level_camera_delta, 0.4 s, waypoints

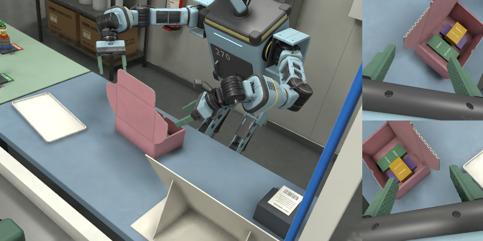R -184 709 1342, 22 70 -68, -96 4 -27, 81. L 93 709 1071, -68 70 21, 26 -4 96, 81. Base. Camera 933, 7 56 83, 99 -12 0

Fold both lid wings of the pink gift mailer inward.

R514535465498500501500 L468535509498499501500
